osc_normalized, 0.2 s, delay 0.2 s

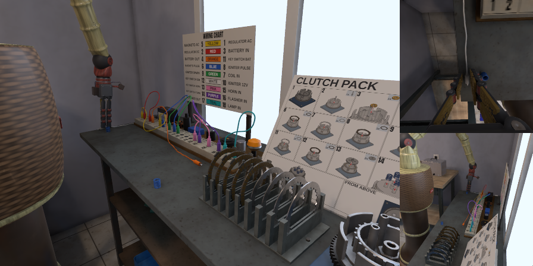R 447 431 33, -11 0 -99, -1 -100 0, 20. Camera 104 -704 330, 59 74 -31, 77 -63 -3

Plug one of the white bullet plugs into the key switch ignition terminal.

[-0.005, -0.001, -0.009, 0.000, 0.000, 0.000, 0.69]
